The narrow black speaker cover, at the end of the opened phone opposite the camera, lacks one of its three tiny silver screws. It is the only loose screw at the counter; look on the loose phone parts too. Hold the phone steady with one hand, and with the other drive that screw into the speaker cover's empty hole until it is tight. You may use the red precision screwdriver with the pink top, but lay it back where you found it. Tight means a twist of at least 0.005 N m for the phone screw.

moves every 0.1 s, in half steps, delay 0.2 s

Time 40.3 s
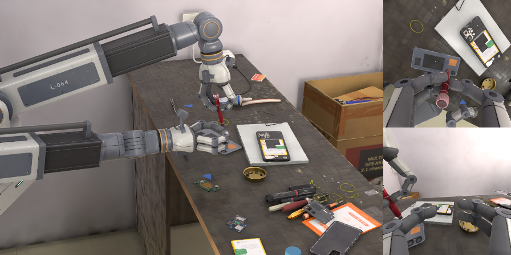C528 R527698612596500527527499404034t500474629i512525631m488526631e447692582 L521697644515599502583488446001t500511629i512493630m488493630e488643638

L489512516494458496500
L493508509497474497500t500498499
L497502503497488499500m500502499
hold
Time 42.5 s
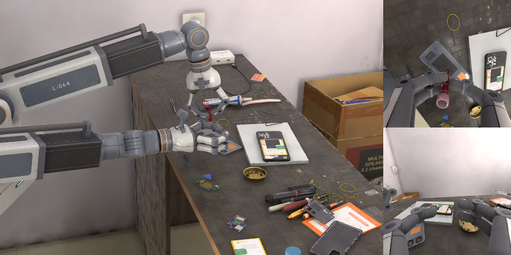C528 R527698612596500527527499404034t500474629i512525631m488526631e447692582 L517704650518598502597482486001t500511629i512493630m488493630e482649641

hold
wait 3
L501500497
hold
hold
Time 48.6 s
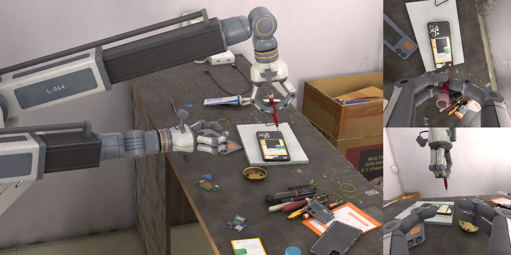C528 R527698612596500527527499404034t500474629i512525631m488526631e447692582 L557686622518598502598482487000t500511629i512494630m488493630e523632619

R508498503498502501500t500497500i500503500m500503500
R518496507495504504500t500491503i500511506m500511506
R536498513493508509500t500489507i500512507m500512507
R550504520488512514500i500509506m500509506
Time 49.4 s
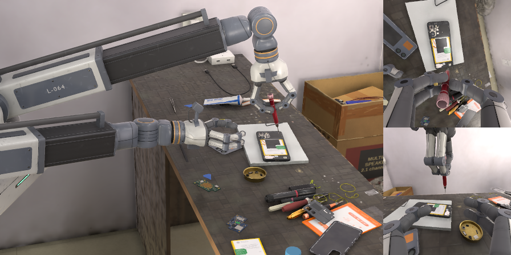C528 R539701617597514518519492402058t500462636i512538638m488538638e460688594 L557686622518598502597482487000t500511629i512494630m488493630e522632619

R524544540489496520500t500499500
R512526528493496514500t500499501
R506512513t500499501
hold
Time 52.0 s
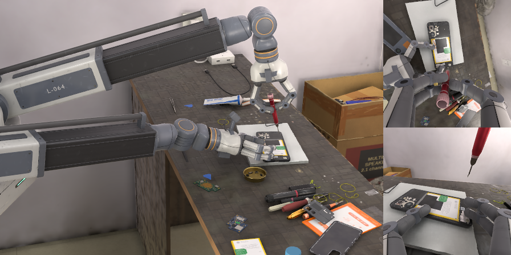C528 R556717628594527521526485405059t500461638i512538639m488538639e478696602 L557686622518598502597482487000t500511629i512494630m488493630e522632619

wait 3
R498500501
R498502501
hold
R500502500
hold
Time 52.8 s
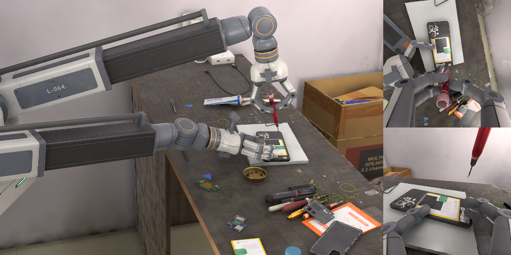C528 R556717628594527521526485405060t500461638i512538639m488538639e478696602 L557686622518598502597482487000t500511629i512494630m488493630e522632619

hold
L502510499
R500502500 L504520498
L505530496
L507536495
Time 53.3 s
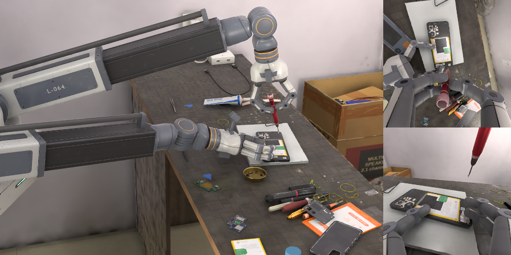C528 R556717628594527522526485405060t500461637i512538639m488538639e478696602 L558687622518598502597482487000t500511629i512494630m488493630e523634619

L507538495
L507536495
L505532496
L504526498
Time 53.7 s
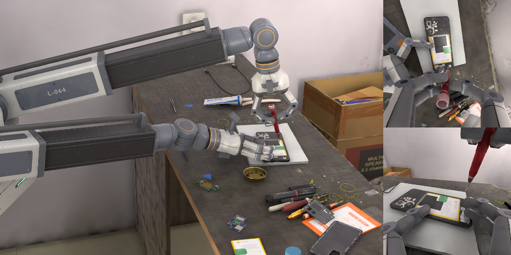C528 R556718628594527522526485405060t500461637i512538639m488538639e478696602 L559695621518598502597482486000t500511629i512494630m488493630e524641618

L502514499500502500500
hold
hold
hold
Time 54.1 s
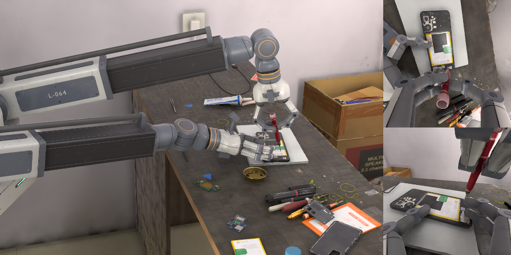C528 R556718628594527522526485405060t500461637i512538639m488538639e478696602 L559699620518598502597482486000t500511629i512494630m488493630e524644618

Rt500499500
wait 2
L499502503
L500506504
L499508507
L498506505
hold
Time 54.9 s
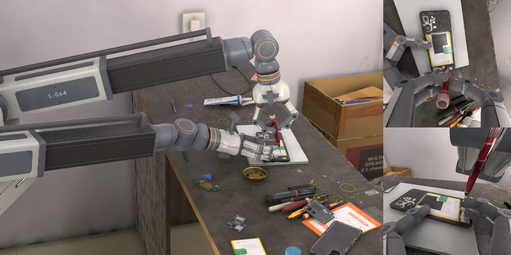C528 R556718628594527522526485405060t500461637i512538639m488538639e478696602 L559701621518598502597482486000t500511629i512494630m488493630e524645618

hold
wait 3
Rt500499501 L502504499
L503508497
hold
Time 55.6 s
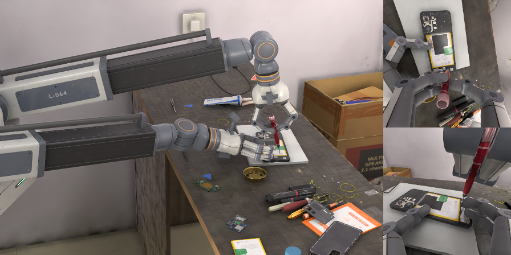C528 R556718628594527522526485405060t500461637i512538639m488538639e478696602 L559701621518598502597482486000t500511629i512494630m488493630e524645619

hold
hold
Rt500498500
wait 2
L500500500
L500502500
hold
Rt500499500 L500502500
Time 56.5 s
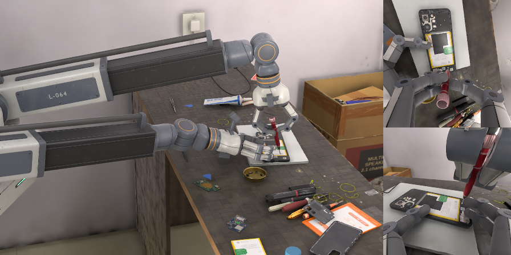C528 R556718628594527522526485405060t500461638i512538639m488538639e478696602 L559702621518598502597482486000t500511629i512494630m488493630e524646618

L500502500
L500504500
hold
L500502500
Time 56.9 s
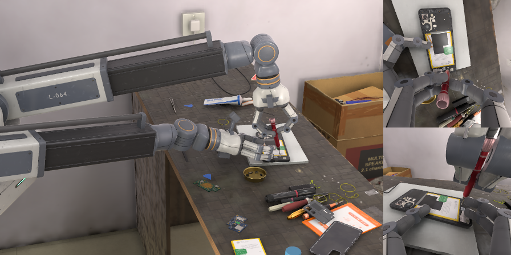C528 R556718628594527522526485405060t500461637i512538639m488538639e478696602 L559703621518598502597482486000t500511629i512494630m488493630e524647618

L500502500
hold
L500498500
hold
hold
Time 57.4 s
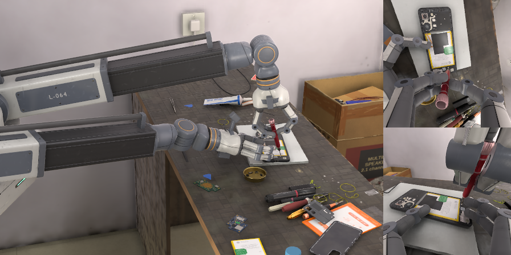C528 R556718628594527521526485405060t500461637i512538639m488538639e478696602 L559704621518598502597482486000t500511629i512494630m488493630e524647618

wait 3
L501496502
L501494502
L503494501499500503500
L502494499498500505500
L502496499
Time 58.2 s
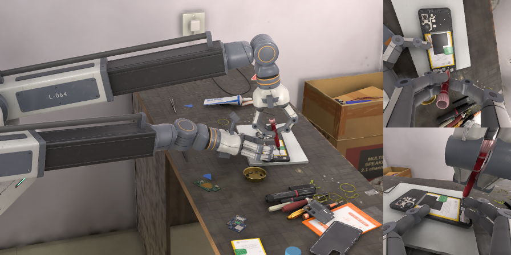C528 R556718628594527522526485405060t500461637i512538639m488538639e478696602 L559703621518598502597482486000t500511629i512494630m488493630e525647618

L500498500501500502500
hold
hold
Rt500499501
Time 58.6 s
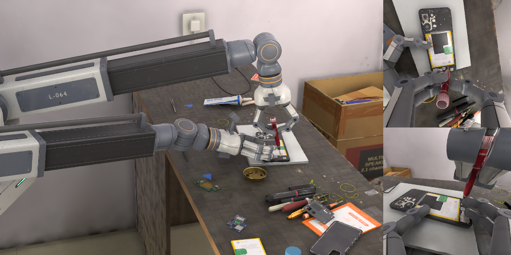C528 R556718628594527522526485405060t500461637i512538639m488538639e478696602 L560703621516599502598485486000t500511629i512494630m488493630e526646619

hold
hold
L503500501
Rt500499500
L501500502
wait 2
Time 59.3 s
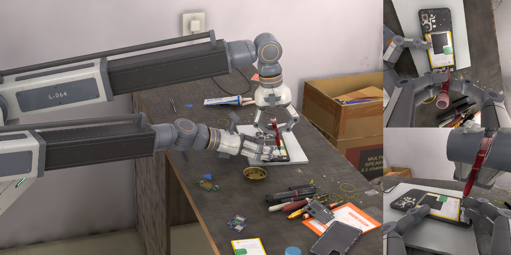C528 R556718628594527522526485405060t500461638i512538639m488538639e478696602 L560703621516599502598485486000t500511629i512494630m488493630e526646619

hold
hold
L500500500
hold
hold
L499500498
hold
Rt500499500
hold
hold
L501500502
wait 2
L500500500
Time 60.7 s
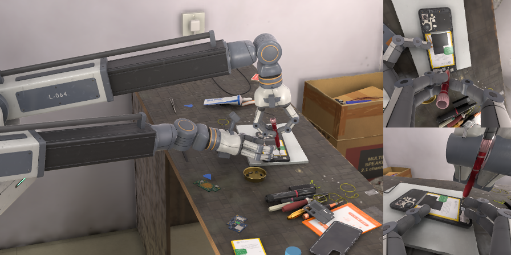C528 R556718628594527522526485405060t500461638i512538639m488538639e478696602 L560703621516599502598485486000t500511629i512494630m488493630e526647619

hold
hold
L500500500
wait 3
L502500499
hold
L502500499
L502500499
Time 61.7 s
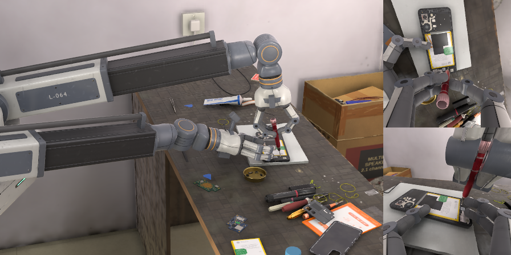C528 R556718628594527522526485405060t500461638i512538639m488538639e478696602 L560703621516599502598485486000t500511629i512494630m488493630e526647619

hold
hold
hold
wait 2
L503500501503522501500
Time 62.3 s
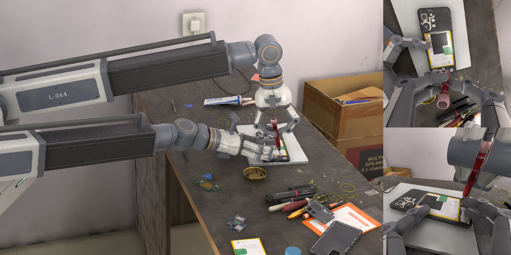C528 R556718628594527521526485405060t500461638i512538639m488538639e478696602 L560703621516599502598485486000t500511629i512494630m488493630e526647619

L503500501509562501500
L500502500515594500500
L500502500518606501500
L500500500518606501500
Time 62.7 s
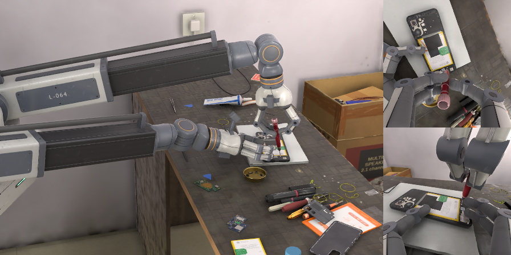C528 R556718628594527521526485405060t500461638i512538639m488538639e478696602 L560704621516599501580488441000t500511629i512494630m488493630e527647619

L500500500518606501500t500497499
L500500500518606501500m500503499
L502502499518606501500
L500502500518608501500
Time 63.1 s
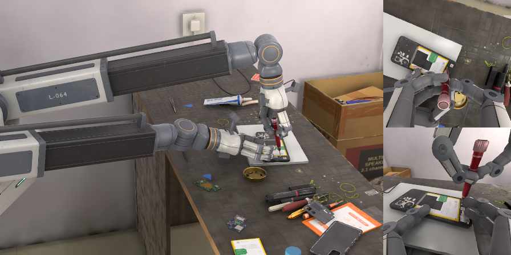C528 R556718628594527521526485405060t500461638i512538639m488538639e478696602 L560704621516599502526498403000t500510629i512494630m488493630e527647619

L500500500518608501500
L500500500518606501500
R500502500 L502502499518606501500
L500502500518606501500
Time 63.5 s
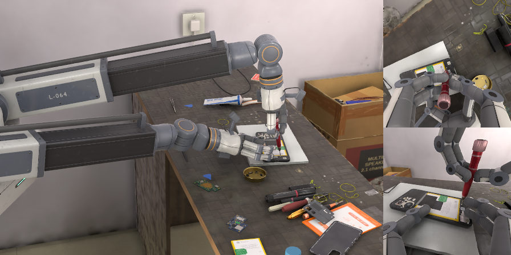C528 R556718628594527521526485405060t500461638i512538639m488538639e478696602 L560704621516599502451510413000t500510629i512494630m488493630e526647619

L500502500516606502500
L501502502517606504500
L501500502518606501500
L500500500518608501500
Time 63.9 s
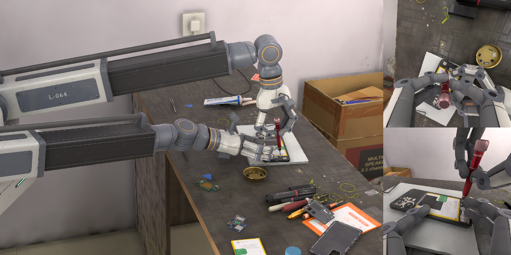C528 R556718628594527521526485405060t500461638i512538639m488538639e478696602 L560704621515599502405515473000t500510629i512494630m488493630e527647619

L500502500518608501500
L502502499518606501500
L500502500518606501500
L500500500518606501500
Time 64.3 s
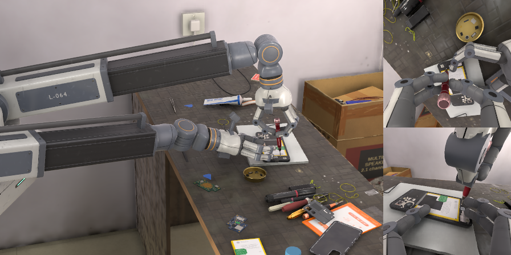C528 R556718628594527522526485405060t500461638i512538639m488538639e478696602 L560704621516599502414513549000t500510629i512494630m488493630e526647619

L500500500519606503500
L502502499519606503500
L502502499518606501500
L501502502516606502500
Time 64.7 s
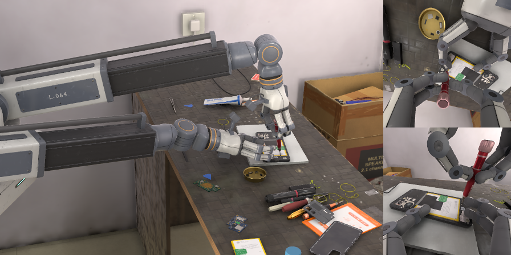C528 R556718628594527522526485405060t500461638i512538639m488538639e478696602 L560704621516599502472502596000t500510629i512494630m488493630e527647618

L501500502516606502500
L500502500518608501500
L500502500518608501500
L500500500518606501500
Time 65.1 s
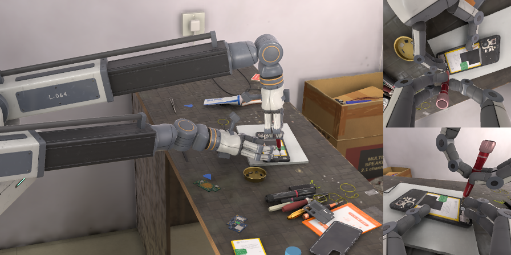C528 R556718628594527522526485405060t500461638i512538639m488538639e478696602 L560704621516599502556490582000t500510629i512494630m488493630e527647619

L501500502518606501500
L500502500513584501500
L500502500507542501500
hold
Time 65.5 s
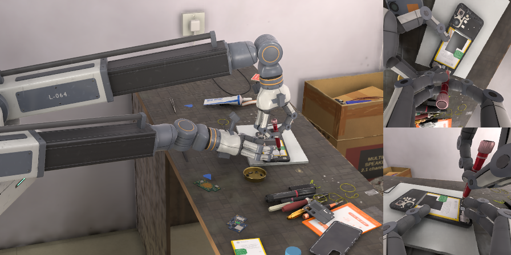C528 R556718628594527522526485405060t500461638i512538639m488538639e478696602 L560704621516599501593485534000t500510629i512494630m488493630e527647619

hold
L500500500500500500500m500502499
Lt500499499i500500499m500501499
Lt500501500i500497500m500498500
Lt500502501i500495501m500496500
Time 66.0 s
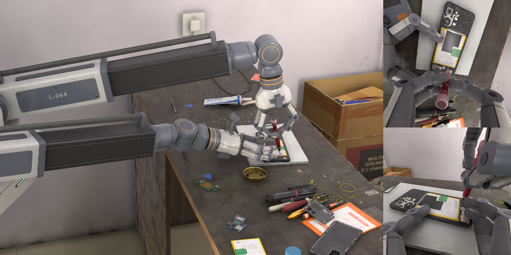C528 R556718628594527522526485405060t500461638i512538639m488538639e478696602 L560704621515599502595485528000t500510629i512494630m488493630e527647619

Lt500502501m500496500
R500500500 Li500496501m500496501
L500500500498492501500i500497501
L500500500493456499500i500497501
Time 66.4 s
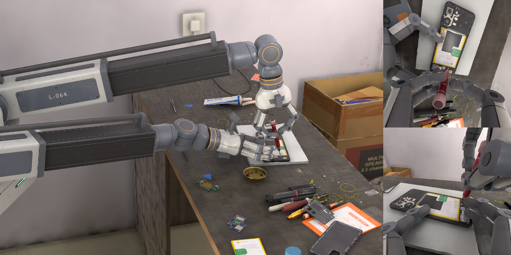C528 R556718628594527521526485405060t500461638i512538639m488538639e478696602 L560704621515599502595485529005t500512629i512489630m488489630e527647619

L503500501487418499500i500499500
R500502500 L502498499484398498500m500501500
L500498500482394499500i500501500
L500498500482392499500i500501500
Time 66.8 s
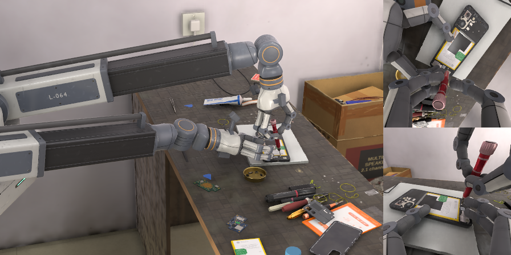C528 R556717628594527522526485405060t500461638i512538639m488538639e478696602 L561704621515599502569488571008t500512630i512487631m488488631e527647619

L501500502482392499500
L500500500482392499500
L500500500482392499500
L500498500482394499500
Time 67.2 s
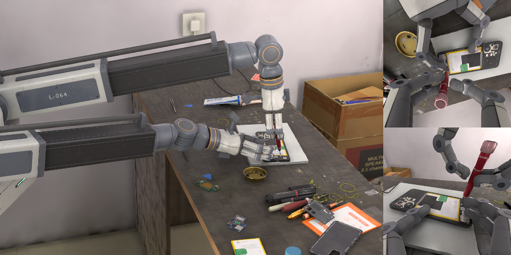C528 R556717628594527522526485405060t500461638i512538639m488538639e478696602 L560704621516599502499499600007t500513630i512488631m488488631e527647619

L500498500482394499500
L500498500482392499500
L500500500482392499500
L500500500482392499500
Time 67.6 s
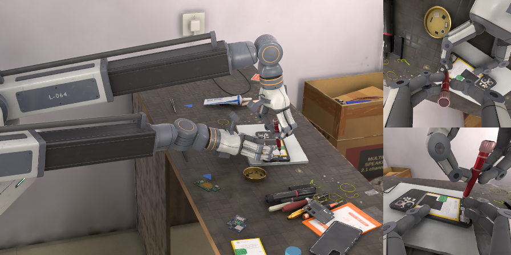C528 R556717628594527522526485405060t500461638i512538639m488538639e478696602 L560704621516599501430510570007t500513630i512488631m488489631e527647619

L500500500482392499500
L500498500482394499500
L500498500482394499500
Rt500498500 L500500500482392499500
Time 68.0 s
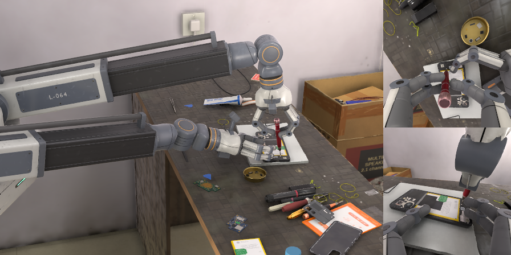C528 R556717628594527522526485405060t500461638i512538639m488538639e478696602 L560704621515599501401516499007t500513630i512488631m488489631e527647619

L500500500482392499500
L500500500482392499500
Rt500499500 L500498500482392499500
L500498500482394499500
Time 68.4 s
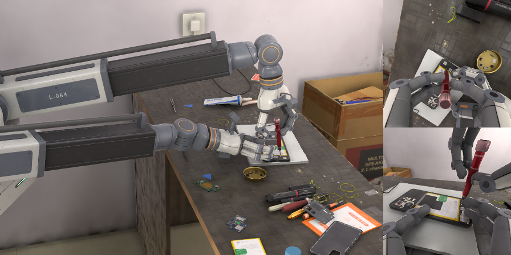C528 R556717628594527522526485405060t500460637i512538639m488538639e478696602 L560704621516599501431512429007t500513630i512488631m488489631e527647619

L500498500482394499500
L501500502482392499500
L501500502482392499500
L500500500482392499500
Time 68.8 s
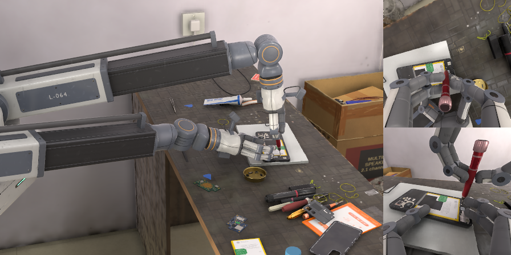C528 R556717628594527522526485405060t500461637i512538639m488538639e478696602 L560704621516599501501501400007t500513630i512488631m488489631e527647619

Rt500499501 L500500500482392499500
L502498499483394501500
L500498500483394501500
L500498500482392499500
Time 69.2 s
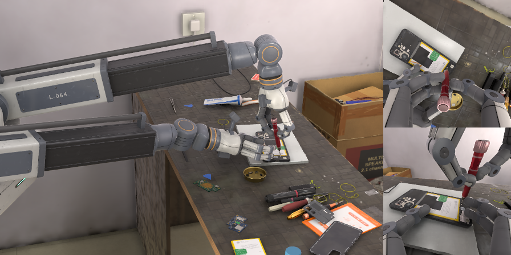C528 R556717628594527522526485405060t500461638i512538639m488538639e478696602 L561704621515599501577489437007t500513630i512488631m488489631e527647619

L500500500484400498500
L500500500491436499500
L500500500496474500500
hold
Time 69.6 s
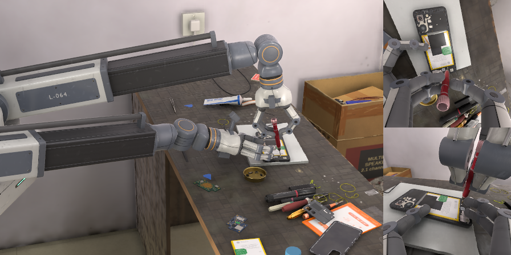C528 R556717628594527522526485405060t500461638i512538639m488538639e478696602 L560704621516599502598485489007t500513630i512488631m488489631e527647619

Rt500499500 L500500500500500500500t500496500i500504500m500505500
Lt500495500i500505500
Li500505500m500506500
Lt500500499i500501499m500501499
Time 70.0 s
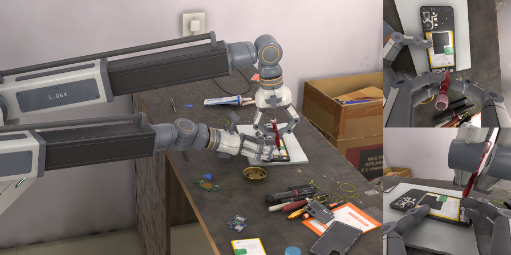C528 R556717628594527522526485405060t500461638i512538639m488538639e478696602 L560704621516599502598485491002t500510630i512490631m488491631e527647619

Lt500499498i500502498m500502498
Lt500498498
R500500500 Lt500496498i500503498m500503498
hold
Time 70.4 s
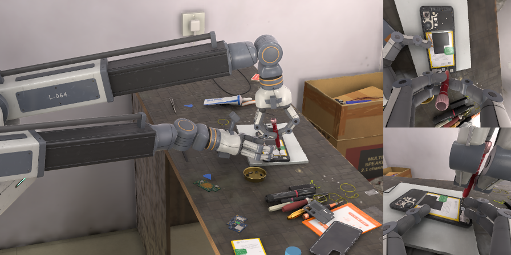C528 R556717628594527522526485405060t500461638i512538639m488538639e478696602 L560704621516599502598485491001t500510629i512491631m488492631e527647619

R500502500 L502500499
Rt500498500
R500502500 L500500500
hold
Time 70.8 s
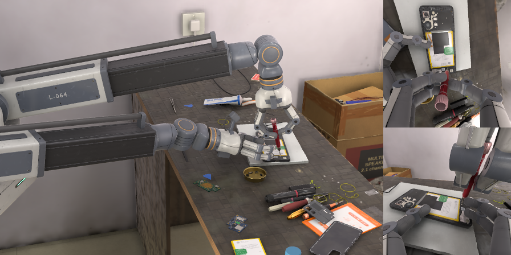C528 R556717628594527522526485405060t500461638i512538639m488538639e478696602 L561704621516599502598485491000t500509629i512491630m488492630e527647619

hold
hold
L501502502
hold
L500502500504524500500
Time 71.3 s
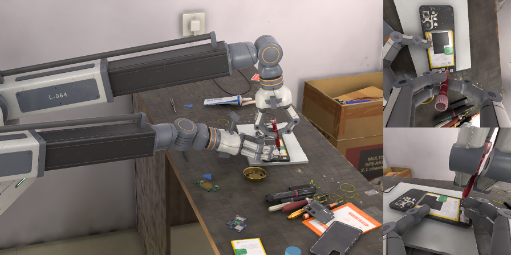C528 R556717628594527521526485405060t500461637i512538639m488538639e478696602 L560704621516599502598485491000t500509629i512491630m488492630e527648619

L502502499512564502500
Rt500499500 L502502499516596502500
L500502500516606502500
L500502500518608501500
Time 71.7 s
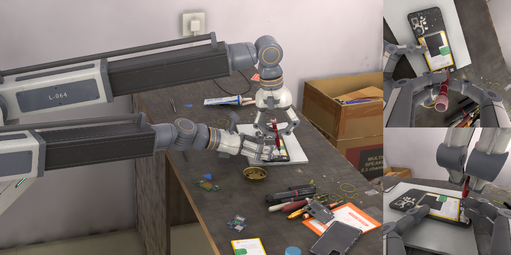C528 R556717628594527521526485405060t500460637i512538639m488538639e478696602 L561704621515599502587487453000t500509629i512492630m488493630e527648619

L500500500518608501500
Rt500499501 L500502500518608501500
L500502500518608501500
L500500500518606501500
